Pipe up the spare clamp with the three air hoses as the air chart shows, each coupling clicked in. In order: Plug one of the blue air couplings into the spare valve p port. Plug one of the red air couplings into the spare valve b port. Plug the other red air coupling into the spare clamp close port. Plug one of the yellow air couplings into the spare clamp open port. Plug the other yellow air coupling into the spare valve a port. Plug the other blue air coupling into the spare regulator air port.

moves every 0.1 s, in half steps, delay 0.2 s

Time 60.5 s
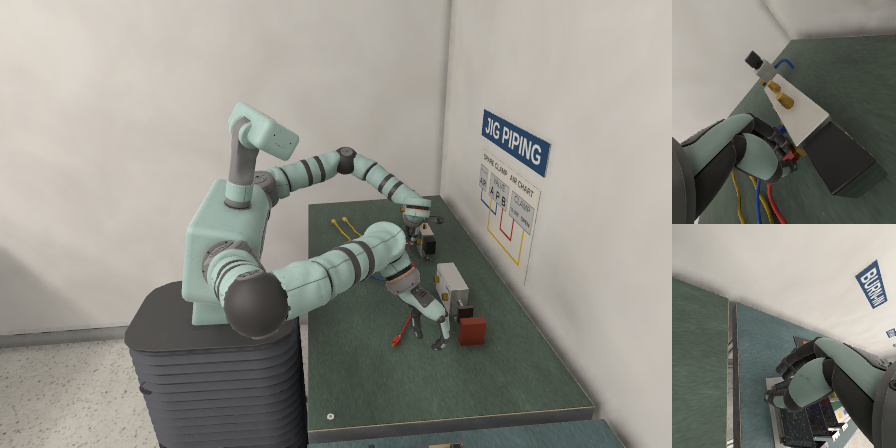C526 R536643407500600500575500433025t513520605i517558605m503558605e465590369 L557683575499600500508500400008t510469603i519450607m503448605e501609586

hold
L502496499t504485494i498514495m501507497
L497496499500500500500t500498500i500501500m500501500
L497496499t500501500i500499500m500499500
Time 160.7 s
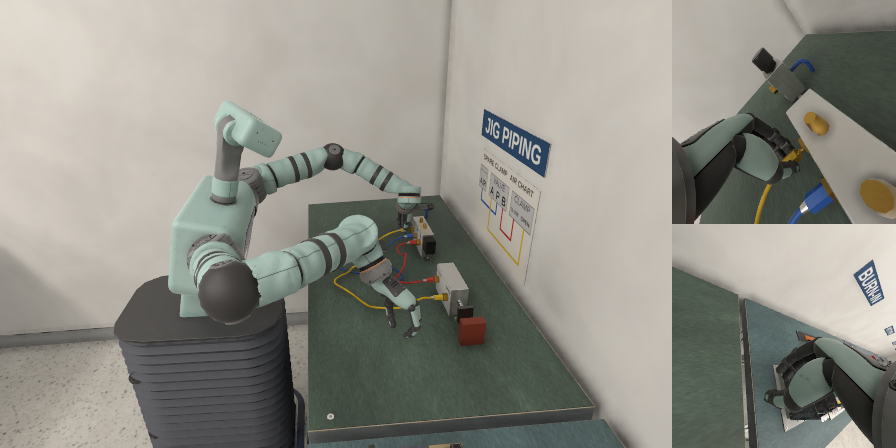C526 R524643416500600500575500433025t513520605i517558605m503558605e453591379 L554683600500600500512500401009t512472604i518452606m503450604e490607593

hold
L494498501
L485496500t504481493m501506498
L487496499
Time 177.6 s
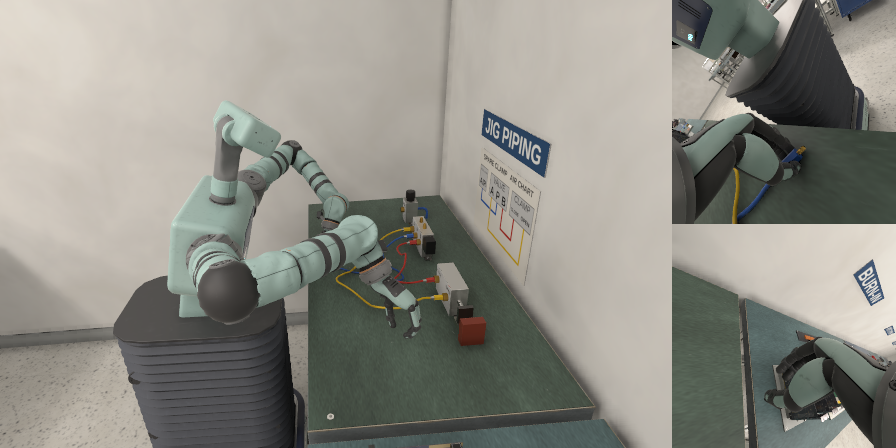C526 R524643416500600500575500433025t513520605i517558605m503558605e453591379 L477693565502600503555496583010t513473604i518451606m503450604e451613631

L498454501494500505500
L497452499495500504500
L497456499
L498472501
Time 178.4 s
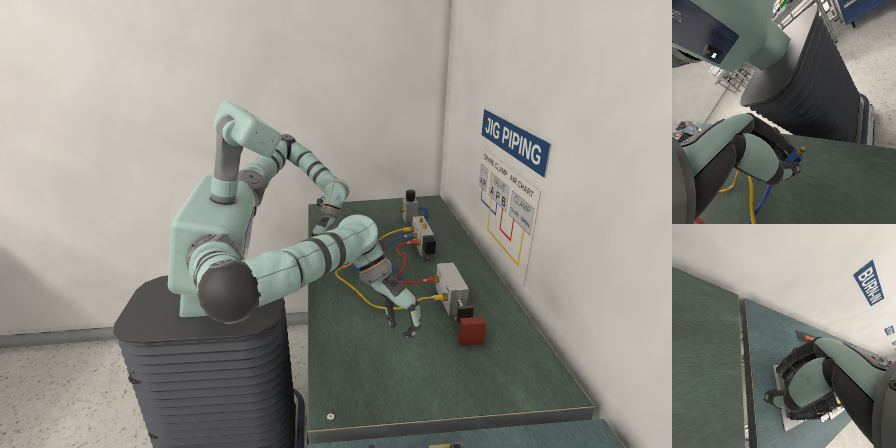C526 R524643416500600500575500433025t513520605i517558605m503558605e453591379 L477681566500600500555500583010t512474604i519453606m503450604e446608632

L515486519497512499500
L535474544499526498500
L545472557500536500500e524492489
L547476562500544500500
L549484561502548499500
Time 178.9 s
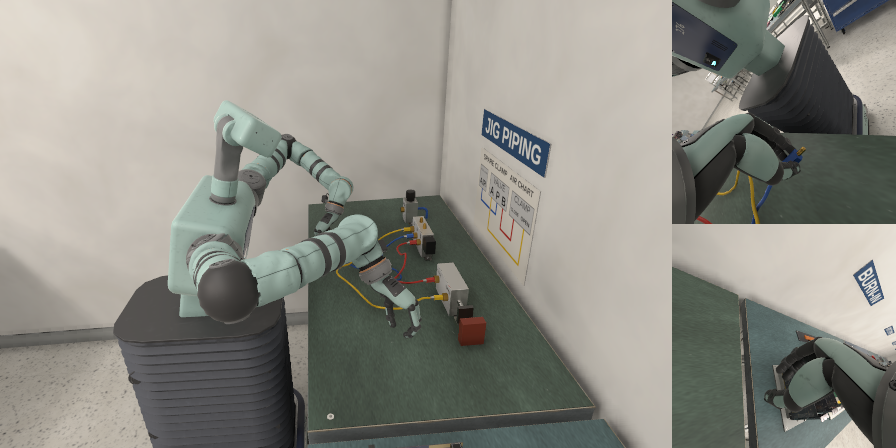C526 R524643416500600500575500433025t513520605i517558605m503558605e453591379 L481678571500600499563500578010t512474604i519453606m503450604e447607631

L548490559502550499500
L546494558502552499500
L545498557502554499500
L542498556502554499500t504481493i498512495m501505498
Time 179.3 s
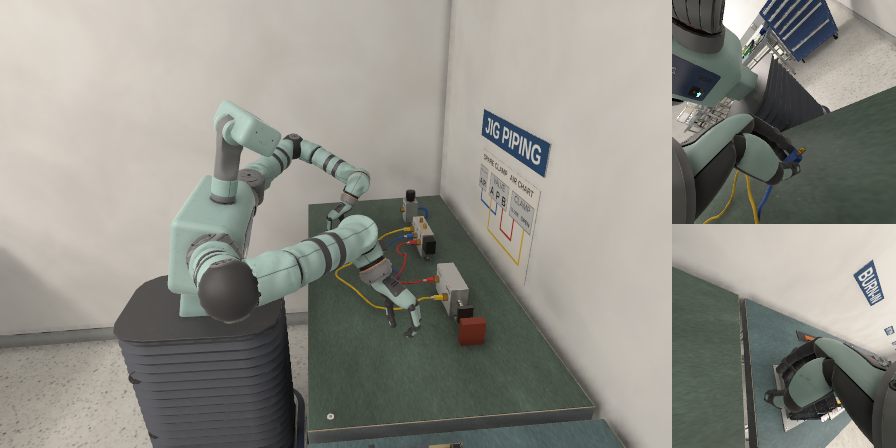C526 R524643416500600500575500433025t513520605i517558605m503558605e453590379 L492675584500600499586501551010t512474604i519453606m503450604e455607628

L542496554501554497500
L541496552501554497500
L541498552504556498500
L541498552504556498500
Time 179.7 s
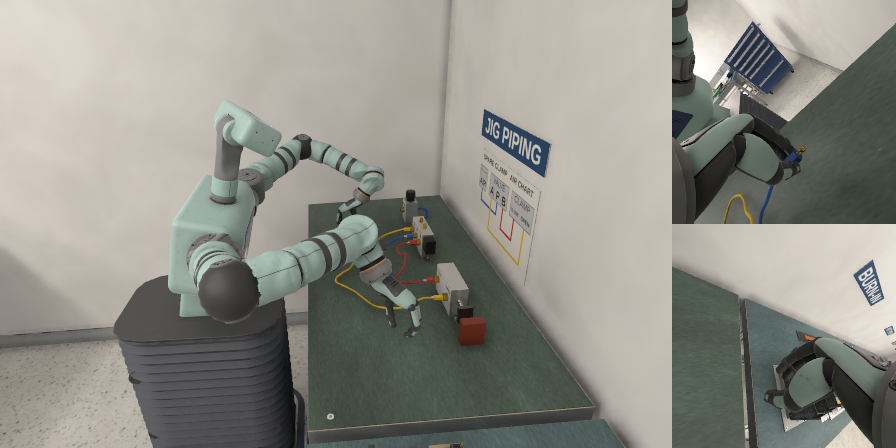C526 R524643416500600500575500433025t513520605i517558605m503558605e453590379 L502675597500600498599500513009t512473604i518453606m504451604e463606623

L540498550502556499500
L541498552501556497500
L542496554501556497500
L539496553502556499500
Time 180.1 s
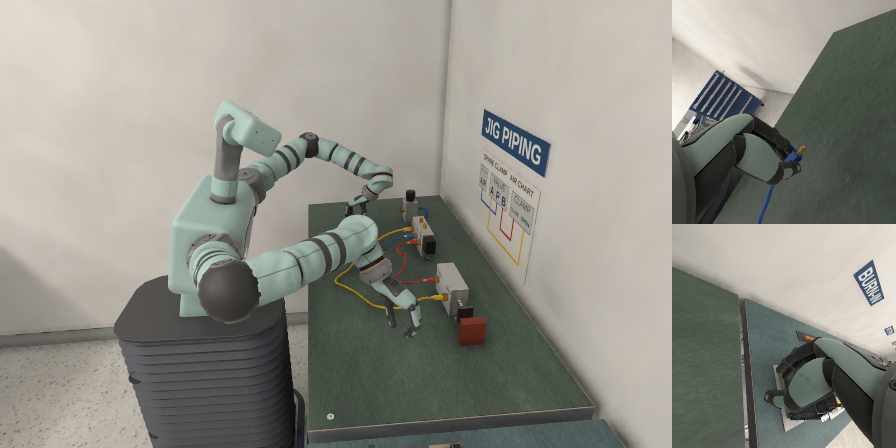C526 R524643416500600500575500433025t513520605i517558605m503558605e453590379 L511675608499600499596500471009t513473604i518453606m504451604e469603618

L542498554501554497500
L542498556501554497500
L543498557503554497500
L546500558503554497500
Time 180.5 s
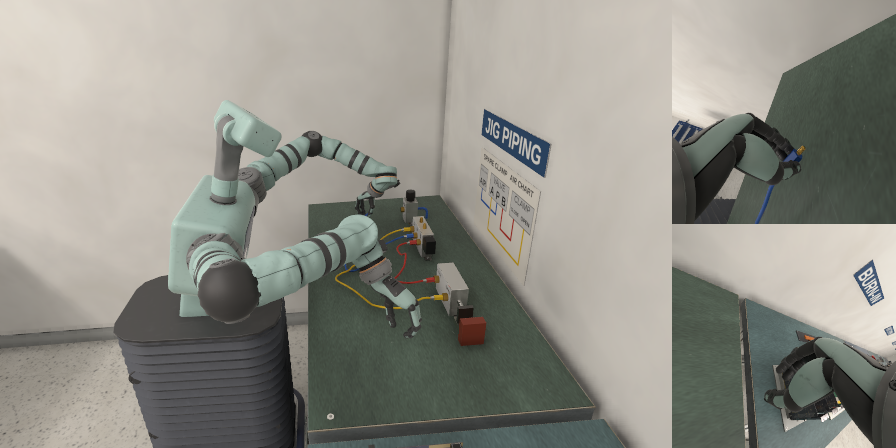C526 R524643416500600500575500433025t513520605i517558605m503558605e453590379 L521675620500600498576499435009t513473604i518452606m504451604e472602616

L547504562502554499500
L550514563502550499500
L549524561501546497500
L551528550501540497500
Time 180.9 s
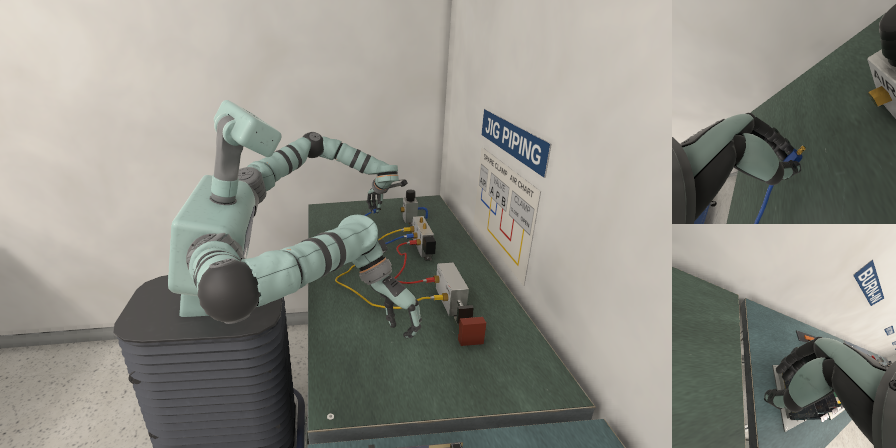C526 R524643416500600500575500433025t513520605i517558605m503558605e453590379 L531676633499600499544499410009t513473604i517452606m504451604e472603616

L549526537501530497500
L546516519501516497500
L538508507
L522502501
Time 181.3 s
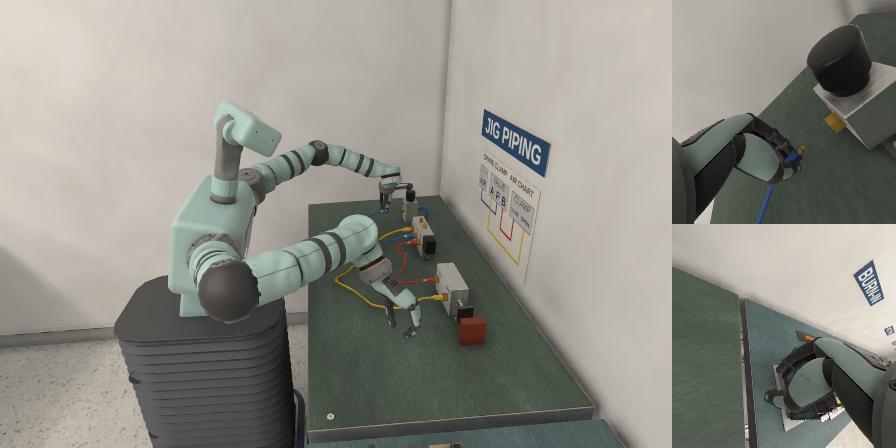C526 R524643416500600500575500433025t513520605i517558605m503558605e453590379 L543682644499600499517499401009t513473604i517452606m504451604e476611613

hold
L497496499501502497500
hold
hold
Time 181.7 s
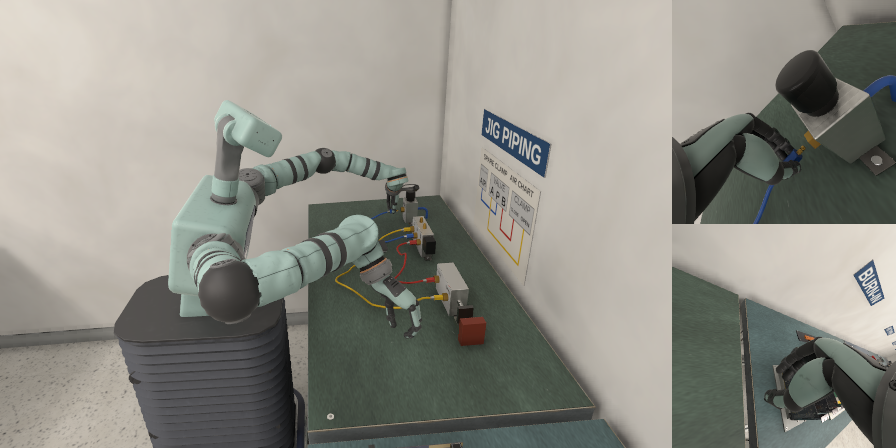C526 R524643416499600500575500433025t513520605i517558605m503558605e453590379 L548683645500600499515499401009t513473604i517452606m504451604e481615609

hold
hold
hold
L495496498t501481493i499512496
hold
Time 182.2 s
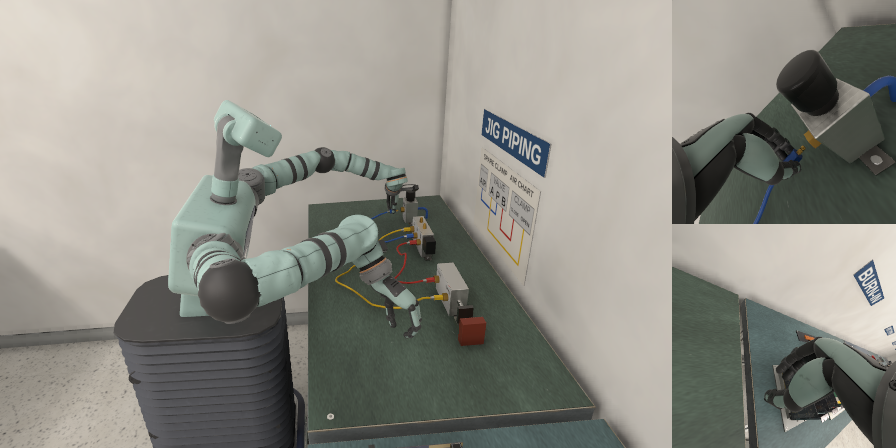C526 R524643416499600500575500433025t513520605i517558605m503558605e453590379 L548683645500600499514499401009t513473604i517452606m504451604e480615610

hold
hold
L504494498
L510492498501500502500
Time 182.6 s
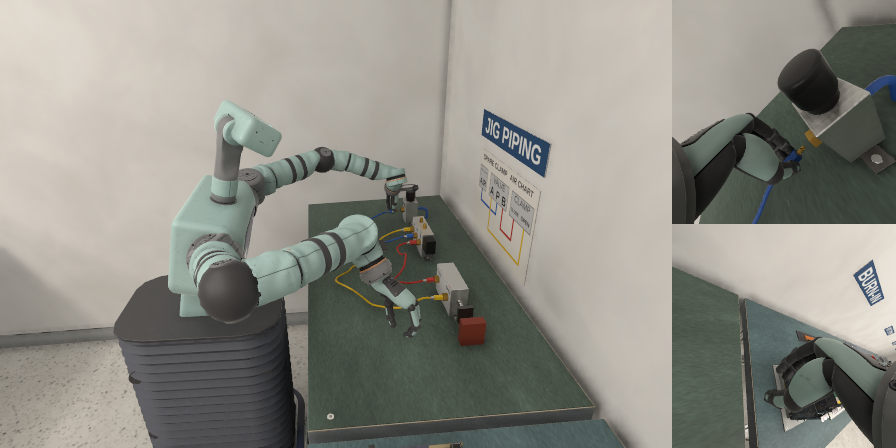C526 R524643416500600500575500433025t513520605i517558605m503558605e453590379 L548683645500600500514499401009t513473604i517452606m504451604e480615610

L508492499
L504496500
L502496499
L502496499
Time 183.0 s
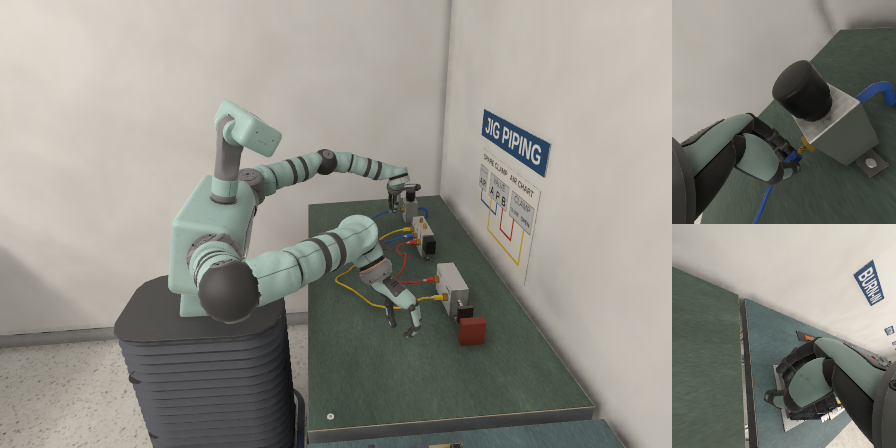C526 R524643416499600500575500433025t513520605i517558605m503558605e453590379 L550683645500600500514500401009t513473604i517452606m504451604e482616607

L503496501
L502498499
hold
L499496498
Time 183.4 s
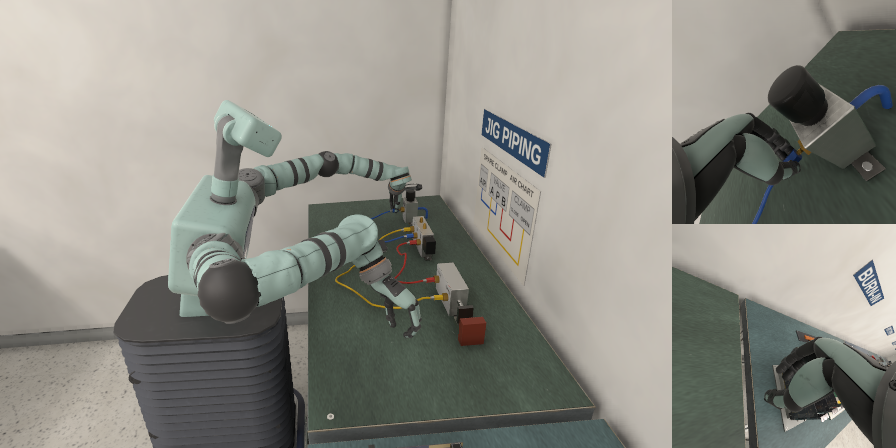C526 R524643416500600500575500433025t513520605i517558605m503558605e453590379 L552683645499600500514500401009t512473604i517452606m504451604e484618606

hold
hold
L500496500t503479491i500515493m500506497
L503496501t504472487i499520491m500508496
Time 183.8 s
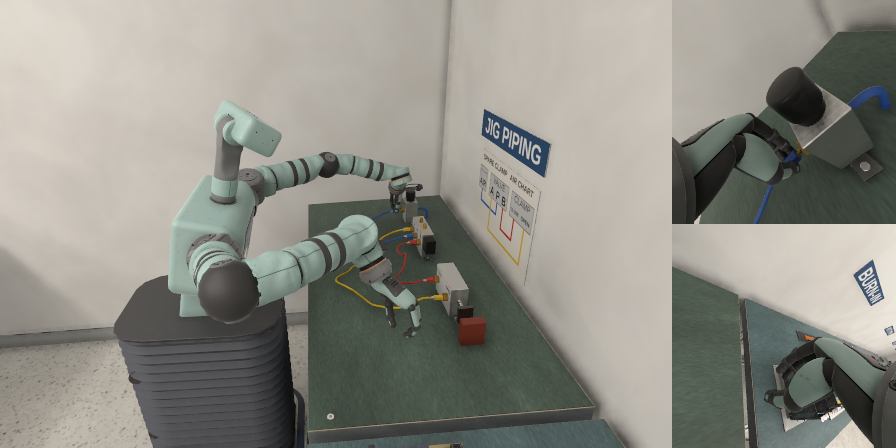C526 R524643416500600500575500433025t513520605i517558605m503558605e453590379 L552683645500600500514500401009t512473604i517452606m504451604e484618605

L504496500t505471486
L505496498t505470485i498521490m500510495
L505498496i496520491m500511495
Lt508471486
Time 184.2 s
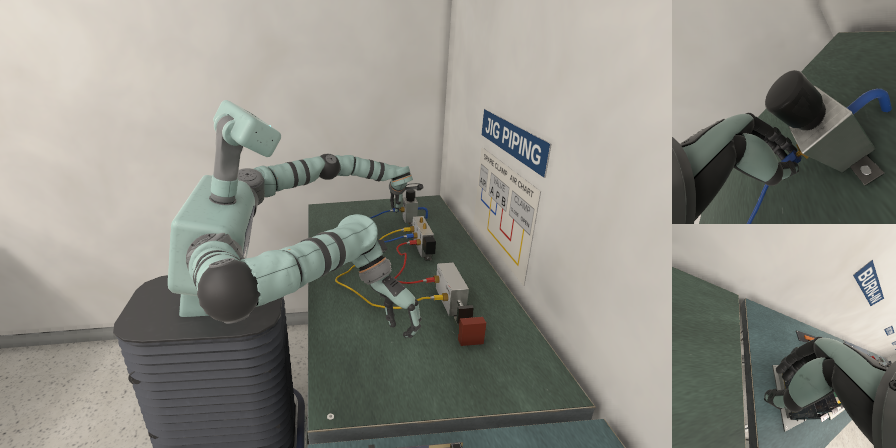C526 R524643416500600500575500433025t513520605i517558605m503558605e453590379 L553683645499600500514500401008t510472603i520453606m504450604e485619604

hold
hold
L504496494
L505496491
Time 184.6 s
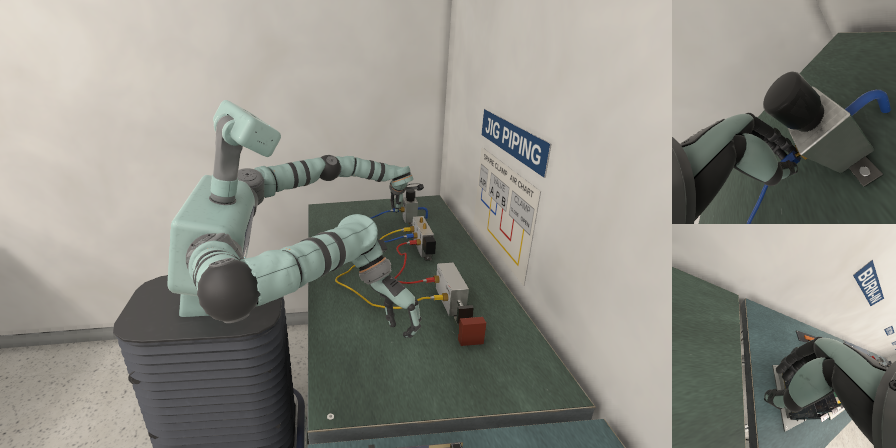C526 R524643416500600500575500433025t513520605i517558605m503558605e453590379 L553683645499600500515500401008t509472603i519453606m504449605e486620603

L503496492
L504496494t509471486i497521490m500512494
hold
hold
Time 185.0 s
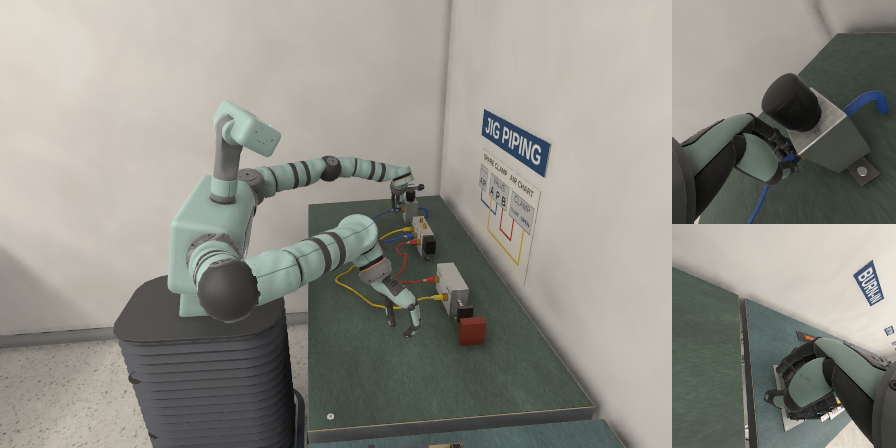C526 R524643416500600500575500433025t513520605i517558605m503558605e453590379 L553683645499600500515500401008t510472603i519452606m503450605e486621602

Li499522489
hold
Lt508477490i500517492m502508496
L499496498t503492498i500506498m501503499
L497496499500500500500t500501500i499500500m500499500
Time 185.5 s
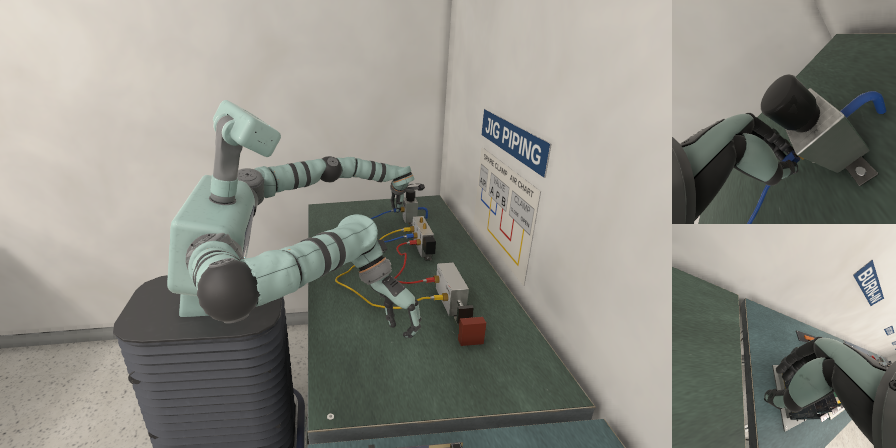C526 R524643416500600500575500433025t513520605i517558605m503558605e453590379 L554683645499600500514500401008t510472603i517452606m502450604e487621601

L497496499t500501500i498499500m499499500
L495496498t500501500i499498500m499498500
L490496498t500502500i499498500m499498500
L484496498500502500500t501505500i499494499m500494500
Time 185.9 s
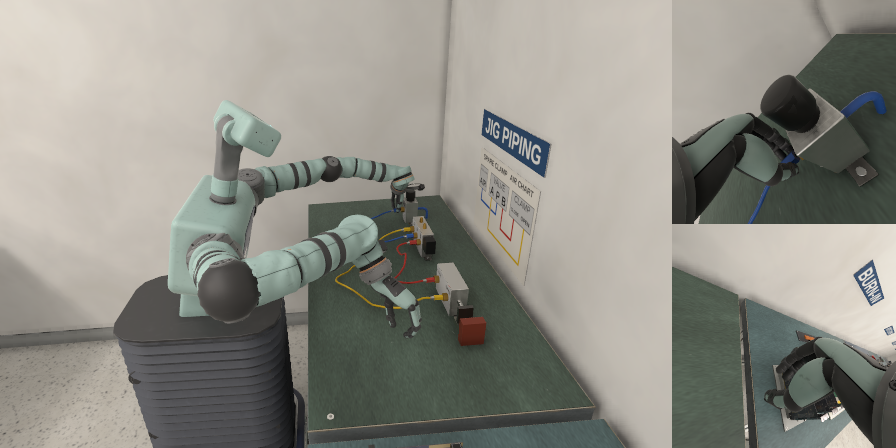C526 R524643416499600500575500433025t513520605i517558605m503558605e453590379 L554683645499600500514500401012t509474604i517450607m502448605e486621602

L467502499500510500500t502505500i500493499m501495500
L452506502499516498500t502502500i501495499m502497500
L462504499499512498500t502500500m501500500
L484500498i501500500
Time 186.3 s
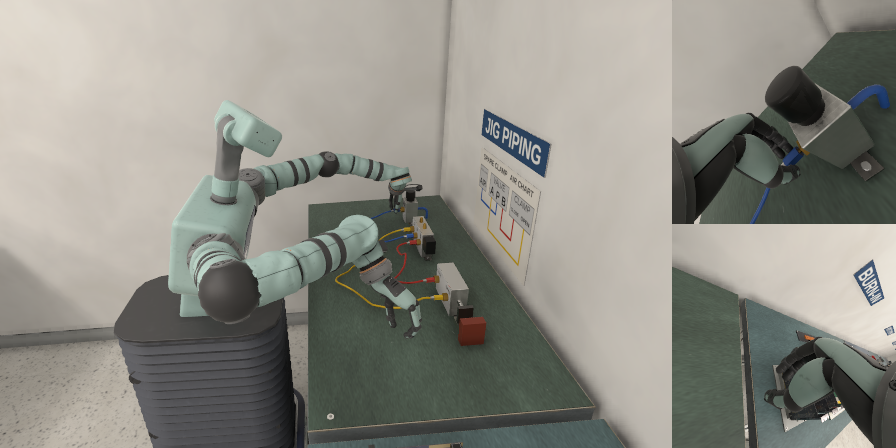C526 R524643416499600500575500433025t513520605i517558605m503558605e453590379 L551683645499600500511501401021t510478604i516445606m502443605e482616608

Lt501499501
hold
Lt501499501i500504500m501502501
Lt501495500i500506500m501504501
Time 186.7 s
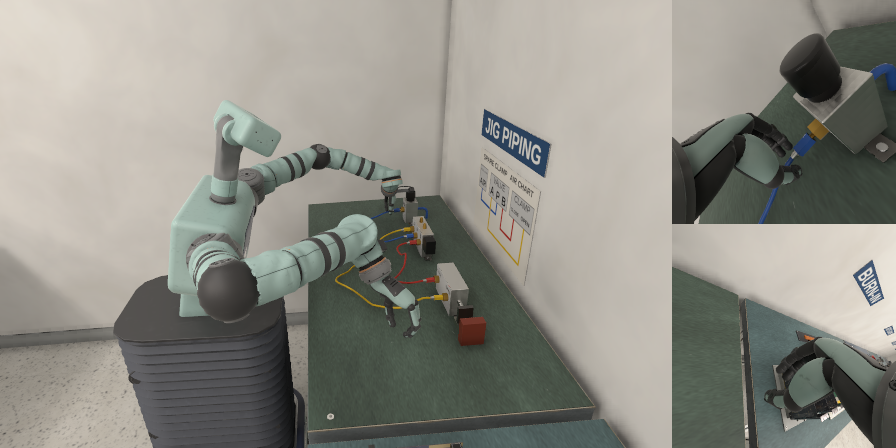C526 R524643416500600500575500433025t513520605i517558605m503558605e453590379 L546684645500600500506500400022t512478604i517443606m503443605e477613613

Lt500494500i500506500m500505500
Lt500494500i500506500m500506500
Lt500495500i500506500m500506500
Lt500494500i500506500m500505500
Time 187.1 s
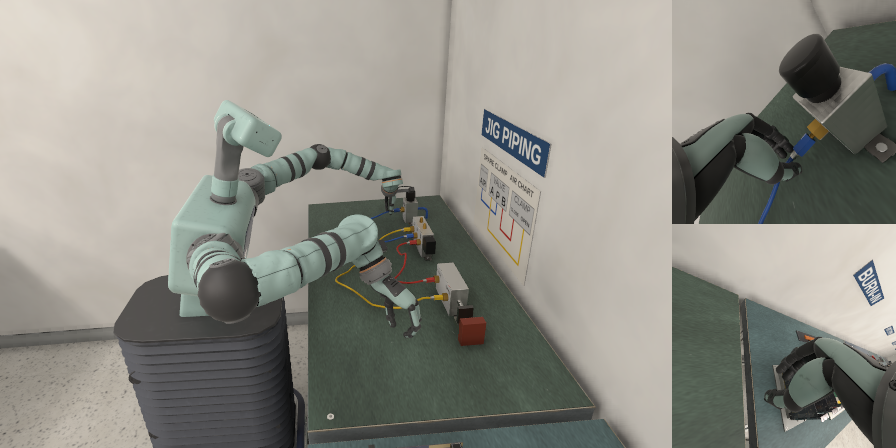C526 R524643416500600500575500433025t513520605i517558605m503558605e453590379 L546684645500600500506500400014t513474605i517448606m504447606e477613613

Lt500494499i500507499m500506499
Lt500493500i500507499m500506500
Lt500493499i500502499
L498494501t500497499m500506499
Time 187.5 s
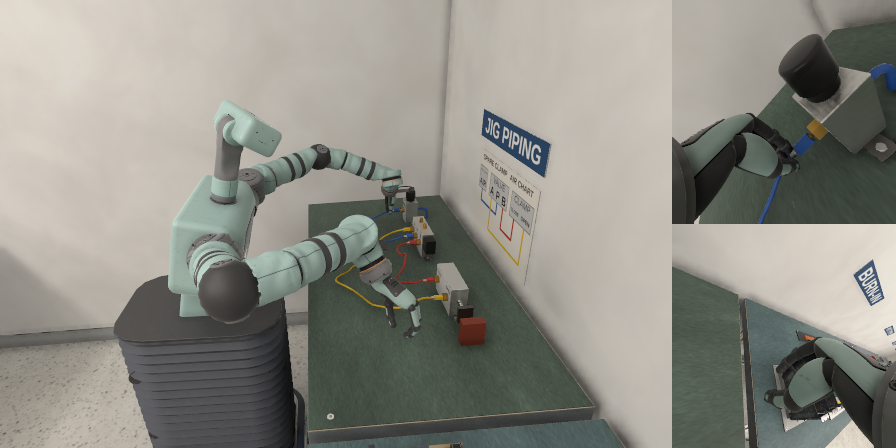C526 R524643416499600500575500433025t513520605i517558605m503558605e453590379 L546684645500600500506500400003t512470605i518454606m503453606e477613613

L500492500t501494498i500504499m500505498
L506494499t502482494i499512496m501507496
L513494501t503472489i498517493m501509495
L520496500t505465482i497522489m501511493
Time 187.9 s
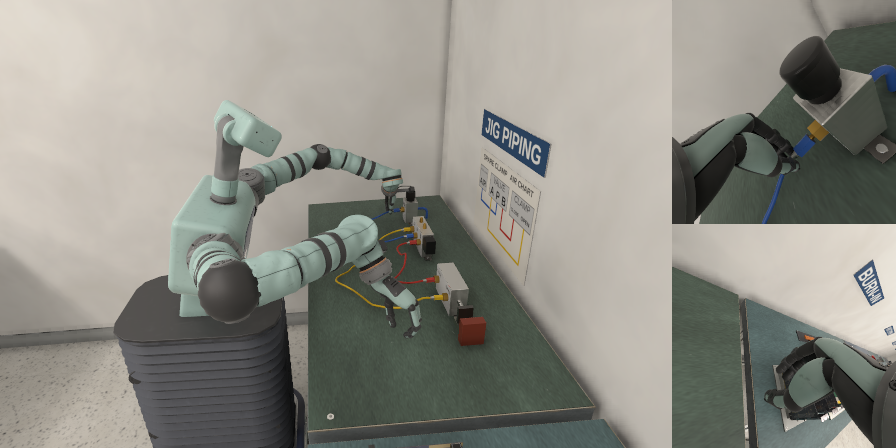C526 R524643416500600500575500433025t513520605i517558605m503558605e453590379 L546684645500600500506500400003t512471606i518455606m503456607e477613613

L523496498t506463480i497523487m501513492
L523496497t508463479i496524487
hold
L508496494
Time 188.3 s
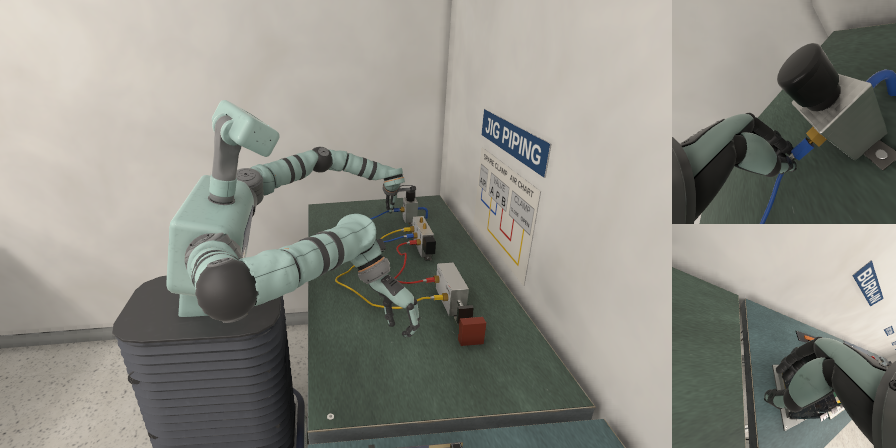C526 R524642416500600500575500433025t513520605i517558605m503558605e454590379 L548684646499600500506500400000t508467605i518457606m502455606e480615610

L499496494
L493496494
L490496493
L491494495
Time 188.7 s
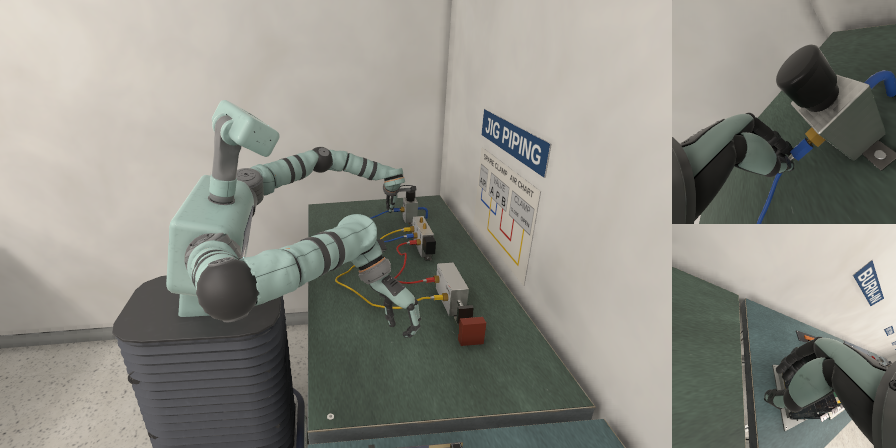C526 R524643416500600500575500433025t513520605i517558605m503558605e454590379 L548684646500600500506500400000t507465604i518457606m502455606e479615611

hold
hold
hold
L502496499
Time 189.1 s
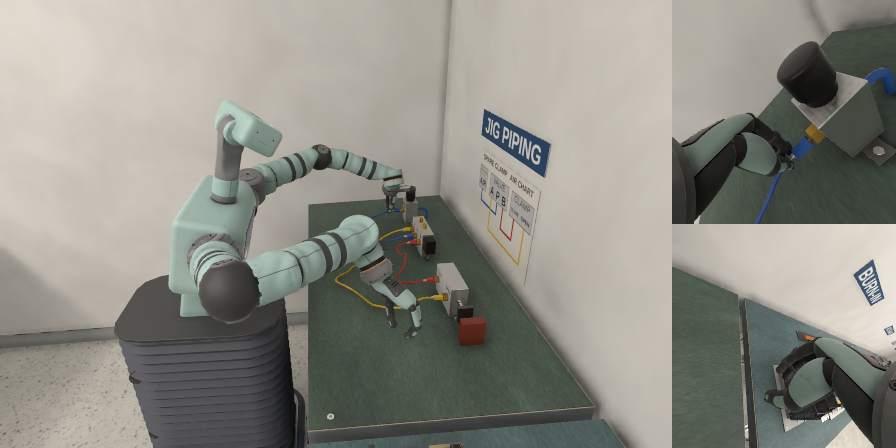C526 R524643416499600500574500433025t513520605i517558605m503558605e453590379 L547684645500600500506500400000t507465604i518457606m503455606e478613613

L508494499
L510492498
L512494497
L510496498
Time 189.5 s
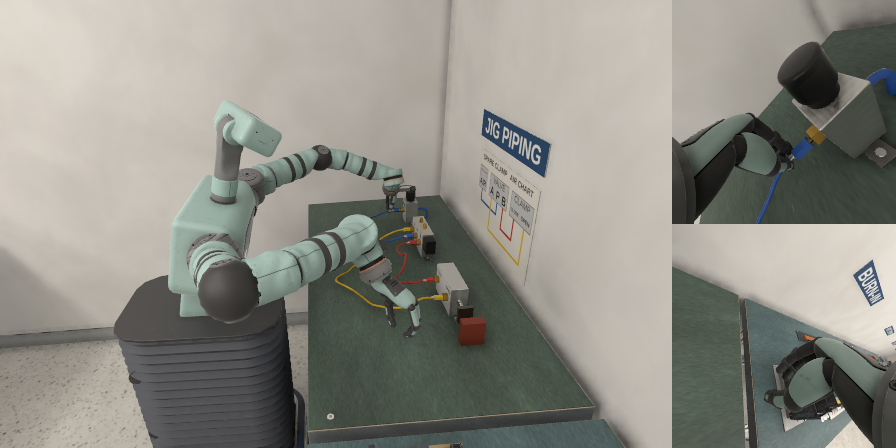C526 R524643416500600500575500433025t513520605i517558605m503558605e453590379 L547684646500600500506500400000t507465604i518457606m502455606e478614612

hold
hold
hold
L508496494
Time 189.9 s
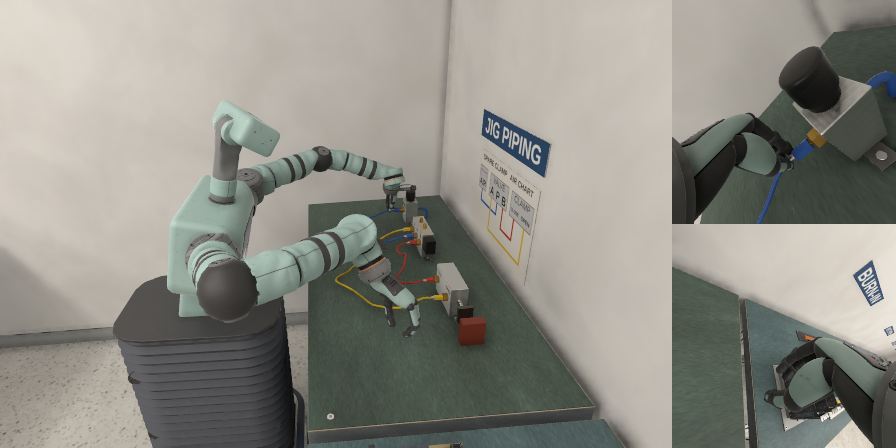C526 R524643416500600500575500433025t513520605i517558605m503558605e454590379 L548683646499600500506500400000t507465604i518457606m502455606e479615611

L509498491
L509498491
L509496491
hold
hold
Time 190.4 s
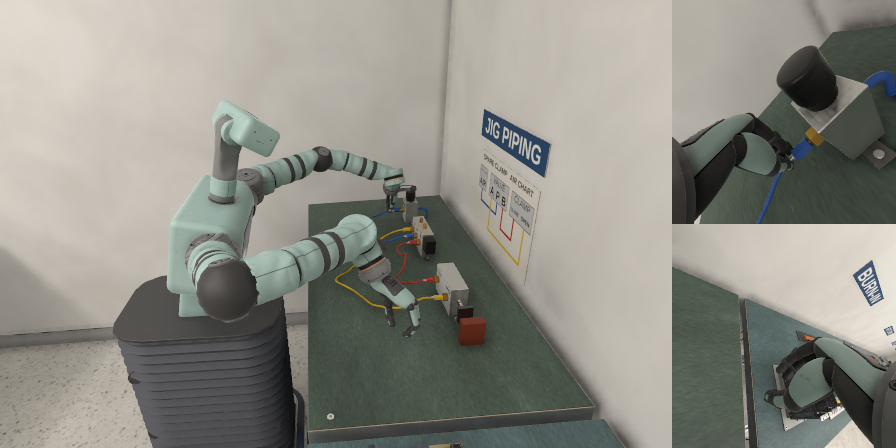C526 R524643416500600500575500433025t513520605i517558605m503558605e454590379 L548684646500600500506500400000t507465604i518457606m502455606e479615611

hold
L510496493
L513496494
hold
L511494495
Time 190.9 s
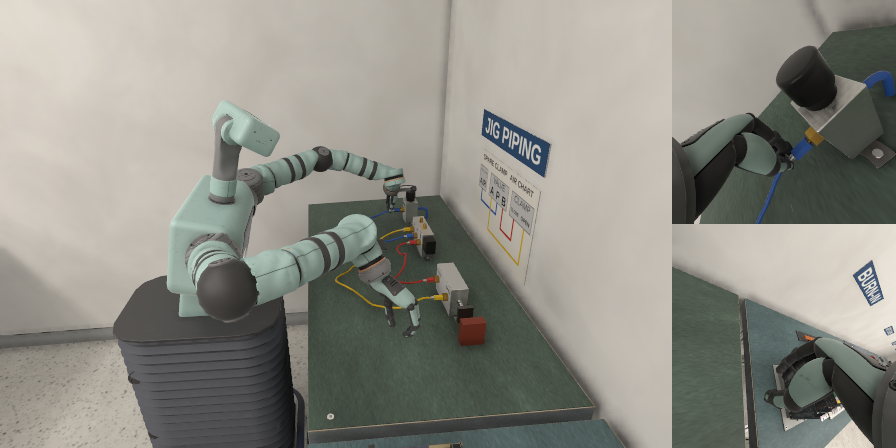C526 R524643416500600500575500433025t513520605i517558605m503558605e454590379 L548684645500600500506500400000t507465604i518457606m502455606e479615611

hold
hold
hold
L513496494
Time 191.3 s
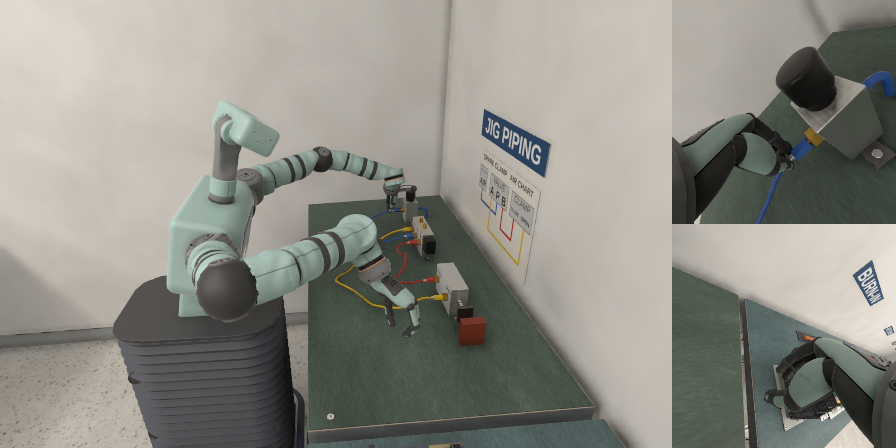C526 R524643416500600500575500433025t513520605i517558605m503558605e454590379 L548683645499600500506500400000t507465604i518457606m502455606e480615610

hold
L514496496
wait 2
L506498495
hold
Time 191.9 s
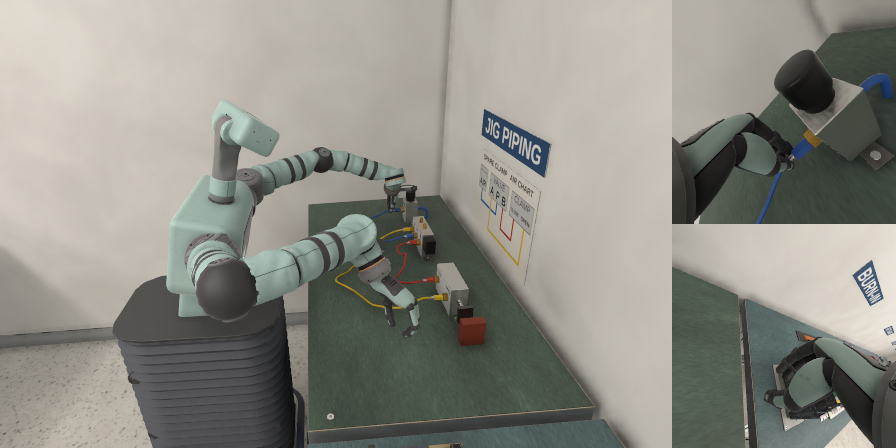C526 R524643416500600500575500433025t513520605i517558605m503558605e454590379 L549683645500600500506500400000t507465604i518457606m502455606e480615610

hold
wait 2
L502496495
L495496494
L489496494
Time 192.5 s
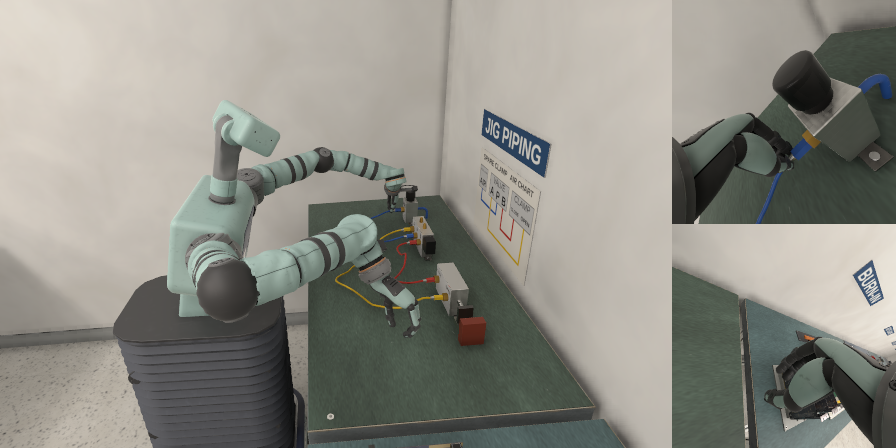C526 R524643416500600500575500433025t513520605i517558605m503558605e454590379 L549684645500600500506500400000t507465604i518457606m502455606e480615610

L484496494
hold
L487494495
hold
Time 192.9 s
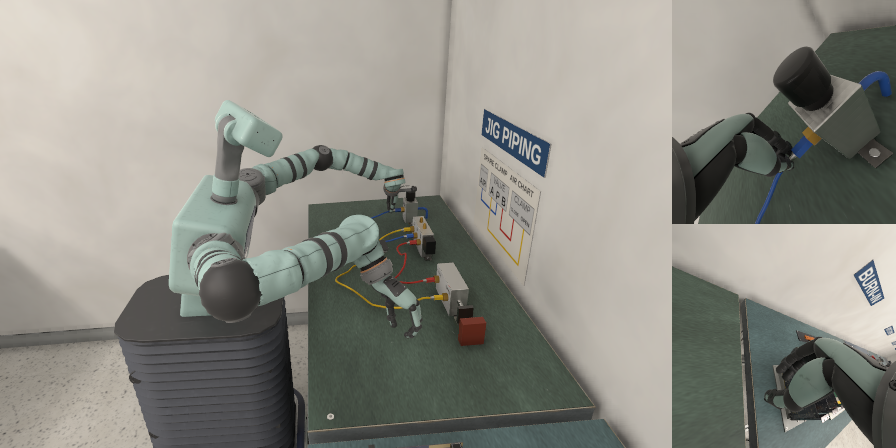C526 R525643416499600500574500433025t513520605i517558605m503558605e453590379 L548684645500600500506500400000t507465604i518457606m503455606e478613612

L489496496
hold
Lt510467481i497523487
L493496499t508479490i498512494m501504496
L497496499t506506500i500489501m501486500
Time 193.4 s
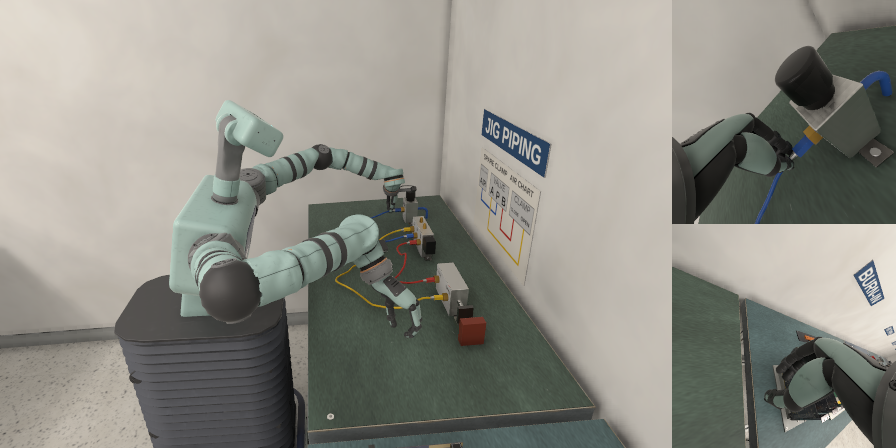C526 R525643416499600500575500433025t513520605i517558605m503558605e453590379 L548684645500600500506500400000t507465604i518457606m503455606e478613612

Lt506526501i501472500m501476499
L494490501t505531501i501473499m500478500
L491474500t502526499i501479498m500483499
L486458498t500511499i500492499m500492500
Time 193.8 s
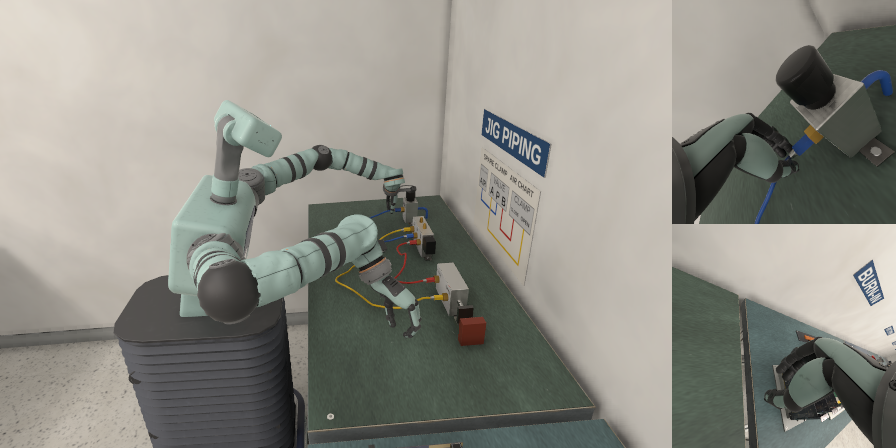C526 R524643416500600500575500433025t513520605i517558605m503558605e453590379 L548684645500600500506500400013t511471604i517447607m503444606e478613612

L471444498i501498500m500497500
L455430496t500499500
L435422496i500501500
L421420496
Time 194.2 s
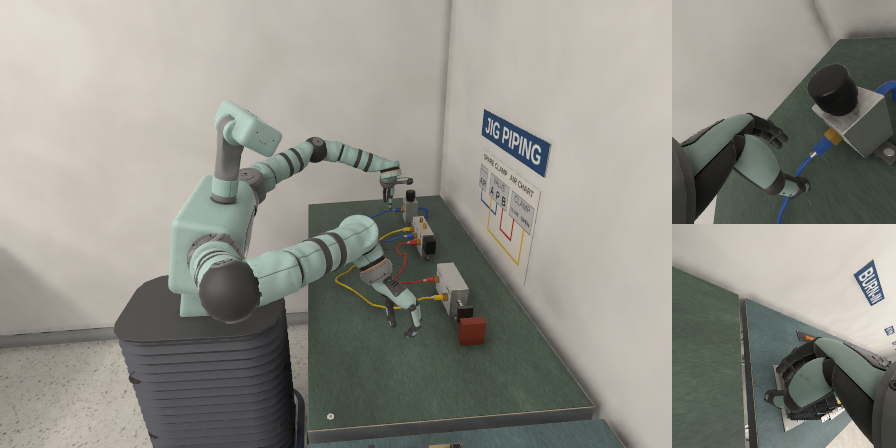C526 R524643416499600500575500433025t513520605i517558605m503558605e453590379 L543674645500600500506500400054t512494604i518427605m503428605e474607615

L419424495
L425428494
L435436496
L446448498
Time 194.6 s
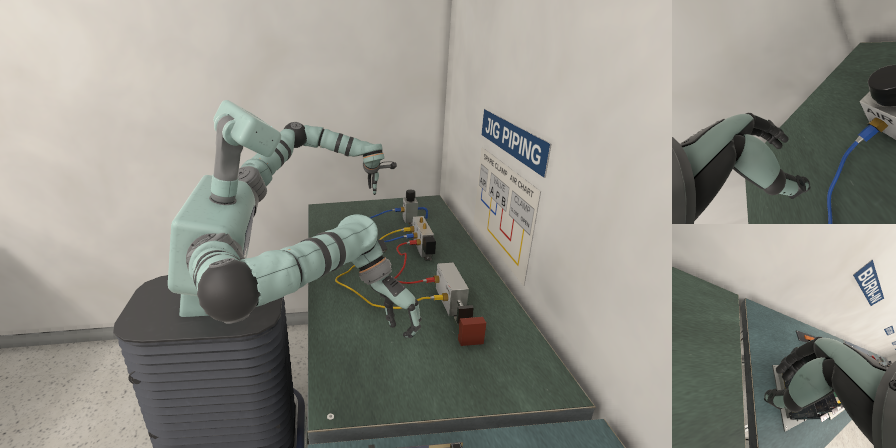C526 R524643416500600500575500433025t513520605i517558605m503558605e453590379 L527657644501600500505500400053t513493604i518428605m503428605e457595624

L468470497
hold
L497496499
hold
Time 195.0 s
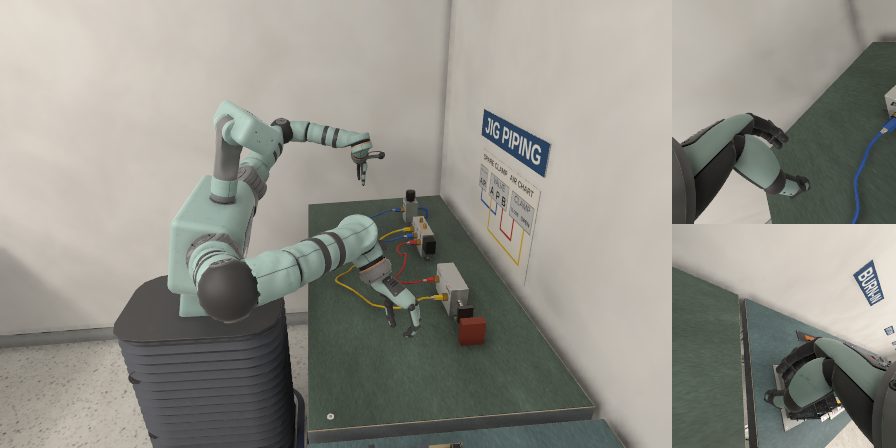C526 R524643416500600500575500433025t513520605i517558605m503558605e453590379 L518649643501600500506500400053t513493604i518428605m503428605e445592628

hold
hold
L496496500
L496494502
hold
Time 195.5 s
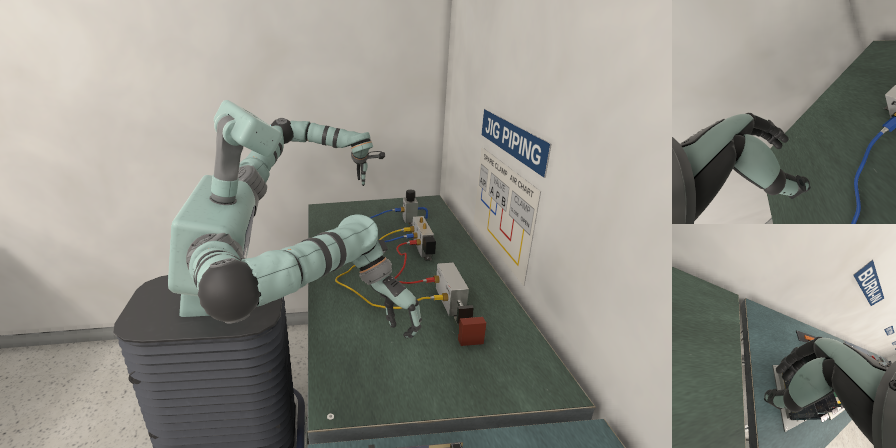C526 R524643416500600500575500433025t513520605i517558605m503558605e453590379 L518649643500600500506500400053t513493604i518428605m503428605e445592628

hold
hold
hold
hold
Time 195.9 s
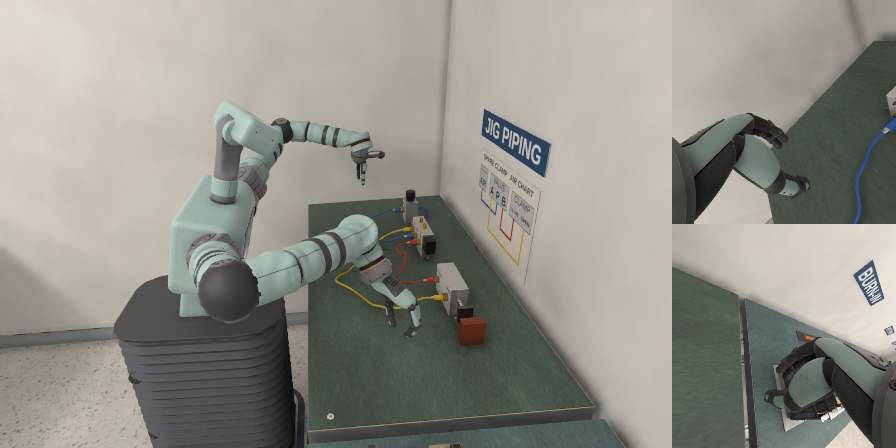C526 R524643416500600500575500433025t513520605i517558605m503558605e453590379 L518648643500600500506500400053t513493604i518428605m503428605e445592628

hold
hold
hold
hold
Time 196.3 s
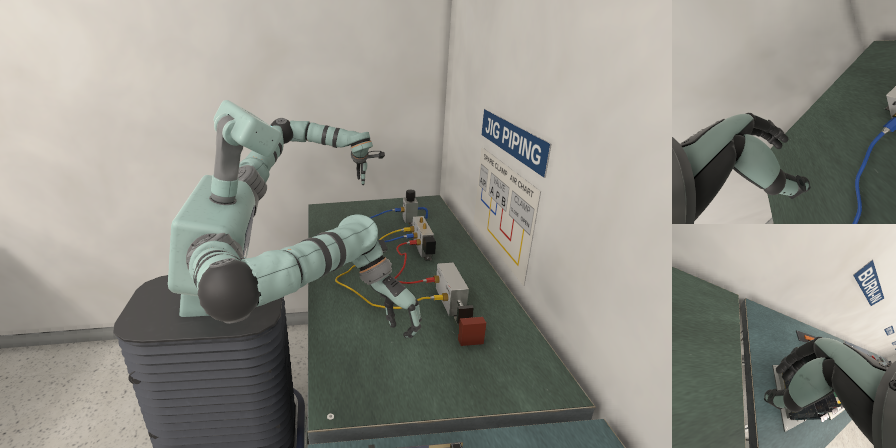C526 R524643416500600500575500433025t513520605i517558605m503558605e453590379 L518648643500600500506500400053t513493604i518428605m503428605e445592628

hold
